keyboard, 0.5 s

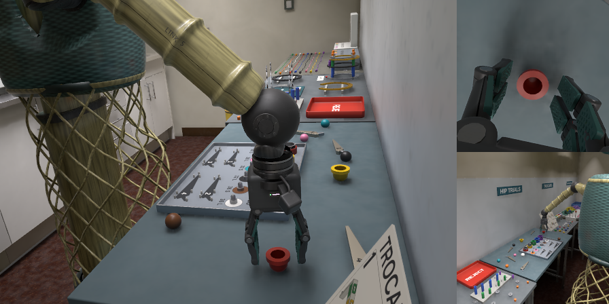R 48 387 540, 0 100 0, -100 0 8, 64. Base. Camera 431, -3 35 93, 100 9 0

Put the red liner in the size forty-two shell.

> x38
